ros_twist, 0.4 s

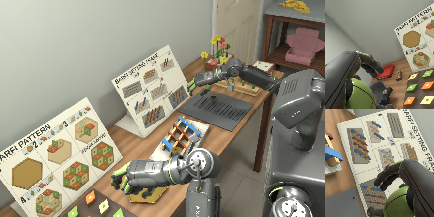R 440 -436 126, 39 -21 -90, 87 39 29, 37, tips 15 21 124, 24 73 125, 7 73 126, -10 40 66, -21 39 59. L 437 295 302, 46 9 -88, -87 -14 -47, 60, tips 15 -10 124, 24 -85 126, 6 -84 125, -10 -40 66, -22 -39 60. Base. Camera 158 746 932, 29 -75 -59, -95 -32 -7

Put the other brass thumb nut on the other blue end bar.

right_twist: {linear: {x: -0.075, y: -0.216, z: -0.010}, angular: {x: 0.29, y: 0.51, z: -0.09}}
right_gripper: {position: 0.037}
right_thumb: {thumb_x: 0.000, thumb_y: 0.000, thumb_z: 0.000}
right_index: {index_x: 0.000, index_y: 0.000, index_z: 0.000}
right_middle: {middle_x: 0.000, middle_y: 0.000, middle_z: 0.000}
right_ring: {ring_x: 0.000, ring_y: 0.000, ring_z: 0.000}
right_little: {little_x: 0.000, little_y: 0.000, little_z: 0.000}
left_twist: {linear: {x: -0.001, y: -0.001, z: 0.000}, angular: {x: 0.00, y: 0.00, z: 0.00}}
left_gripper: {position: 0.060}
left_thumb: {thumb_x: 0.000, thumb_y: 0.000, thumb_z: 0.000}
left_index: {index_x: 0.000, index_y: 0.000, index_z: 0.000}
left_middle: {middle_x: 0.000, middle_y: 0.000, middle_z: 0.000}
left_ring: {ring_x: 0.000, ring_y: 0.000, ring_z: 0.000}
left_little: {little_x: 0.000, little_y: 0.000, little_z: 0.000}
cmd_vel: {linear: {x: 0.000, y: 0.000}, angular: {z: 0.000}}
